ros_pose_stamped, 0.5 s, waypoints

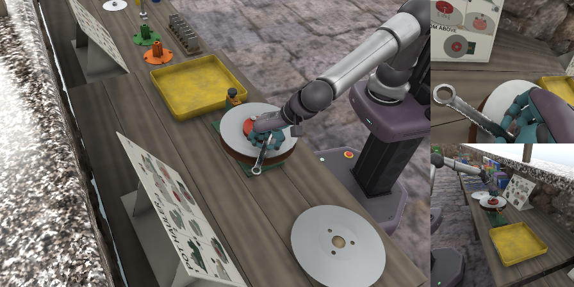R 616 223 914, -3 4 -100, 85 -52 -4, 5, tips 17 32 107, 18 59 109, 7 44 66, -10 42 59, -22 40 53. Base. Camera 917 863 1674, -16 -66 -73, -97 22 1
pose: {position: {x: 0.6156, y: 0.2234, z: 0.9140}, orientation: {x: -0.872, y: -0.488, z: 0.003, w: 0.023}}
gripper: {position: 0.0047}
thumb: {thumb_x: 0.0174, thumb_y: 0.0320, thumb_z: 0.1070}
index: {index_x: 0.0181, index_y: 0.0592, index_z: 0.1087}
middle: {middle_x: 0.0067, middle_y: 0.0440, middle_z: 0.0659}
ring: {ring_x: -0.0098, ring_y: 0.0422, ring_z: 0.0586}
little: {little_x: -0.0217, little_y: 0.0402, little_z: 0.0533}
base: {forward: 0.0000, left: 0.0000, turn_left: 0.000}

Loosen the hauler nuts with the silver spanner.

pose: {position: {x: 0.6155, y: 0.2229, z: 0.9141}, orientation: {x: -0.870, y: -0.492, z: 0.004, w: 0.022}}
gripper: {position: 0.0051}
thumb: {thumb_x: 0.0176, thumb_y: 0.0310, thumb_z: 0.1070}
index: {index_x: 0.0182, index_y: 0.0602, index_z: 0.1087}
middle: {middle_x: 0.0067, middle_y: 0.0439, middle_z: 0.0655}
ring: {ring_x: -0.0099, ring_y: 0.0422, ring_z: 0.0578}
little: {little_x: -0.0209, little_y: 0.0411, little_z: 0.0527}
base: {forward: 0.0003, left: -0.0001, turn_left: 0.000}
